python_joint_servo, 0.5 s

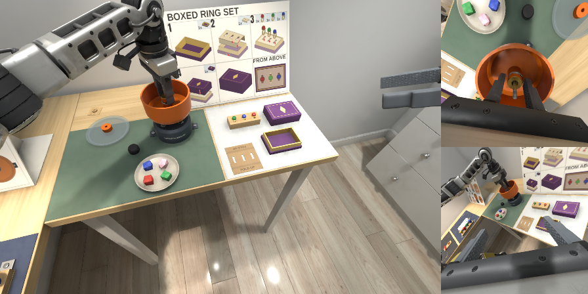R joints 13 44 25 118 -76 93 -15, 388 -266 292, 38 80 -46, 80 -54 -28, 110. L joints 77 20 -68 60 -109 98 166, 572 155 138, 0 0 -100, 77 64 0, 36. Torso joints 470. Base. Camera 116 1 485, 62 1 -78, 1 -100 0
right.servo_j([0.229, 0.777, 0.439, 2.066, -1.331, 1.628, -0.260])
right.gripper.move(0.110)
left.servo_j([1.339, 0.355, -1.194, 1.048, -1.907, 1.708, 2.892])
left.gripper.move(0.036)
torso.move(0.470)
base.move(0.000, 0.000, 0.000)

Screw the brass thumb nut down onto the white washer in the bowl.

right.servo_j([0.229, 0.776, 0.440, 2.066, -1.330, 1.628, -0.260])
left.servo_j([1.351, 0.361, -1.219, 1.051, -1.885, 1.697, 2.596])
left.gripper.move(0.000)
